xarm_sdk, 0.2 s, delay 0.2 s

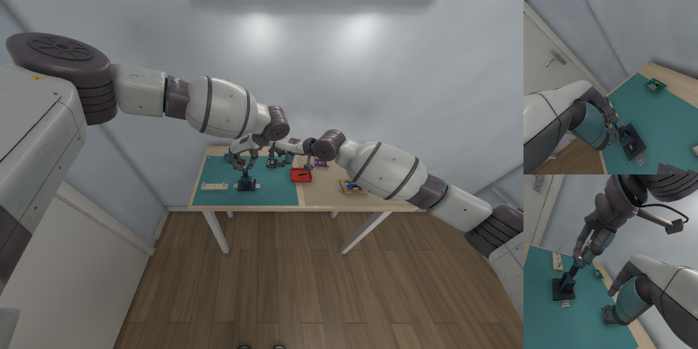R 744 -66 910, 22 26 -94, 60 72 35, 11, tips 21 36 153, 23 80 155, 9 54 93. L 706 71 917, -1 0 -100, -13 -99 0, 14, tips 22 -38 153, 34 -70 154, 9 -75 154. Base. Head 0 49. Camera 193 0 1444, 66 0 -75, 0 -100 0
right.set_servo_cartesian([743.7, -66.4, 909.6, 159.8, 0.1, 140.2])
right.set_gripper_position(79)
right.move_thumb(21.0, 35.8, 153.4)
right.move_index(23.3, 80.5, 155.1)
right.move_middle(8.9, 54.3, 92.6)
left.set_servo_cartesian([705.8, 70.9, 917.3, 179.8, 0.8, -7.6])
left.set_gripper_position(98)
left.move_thumb(21.8, -38.2, 152.7)
left.move_index(33.5, -69.7, 153.5)
left.move_middle(8.6, -75.0, 154.0)
base.move(0.0, 0.0, 0.0)
head.move(-0.1, 48.7)

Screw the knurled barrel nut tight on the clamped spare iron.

right.set_servo_cartesian([743.3, -66.2, 910.1, 159.8, 0.2, 140.2])
right.set_gripper_position(81)
right.move_thumb(21.0, 35.9, 153.4)
right.move_index(22.5, 80.2, 155.1)
right.move_middle(8.9, 54.3, 92.1)
left.set_servo_cartesian([704.4, 70.7, 917.1, 179.3, 0.3, -57.0])
left.set_gripper_position(4)
left.move_thumb(22.0, -49.2, 149.7)
left.move_index(32.5, -65.8, 152.6)
left.move_middle(8.4, -70.7, 152.4)
